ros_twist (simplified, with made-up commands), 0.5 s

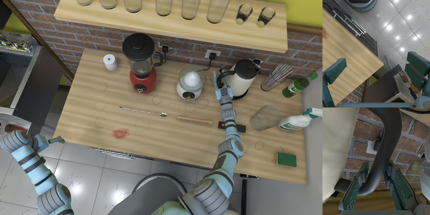R 428 -699 1054, 89 -46 4, 45 85 -28, 33. L 553 210 1122, 0 0 -100, 0 100 0, 120. Camera 177 -128 2026, 27 -19 -94, -57 -82 0

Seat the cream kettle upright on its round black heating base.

right_twist: {linear: {x: 0.000, y: 0.000, z: 0.000}, angular: {x: 0.00, y: 0.00, z: 0.00}}
right_gripper: {position: 0.049}
left_twist: {linear: {x: 0.000, y: 0.000, z: 0.000}, angular: {x: 0.00, y: 0.00, z: 0.00}}
left_gripper: {position: 0.120}
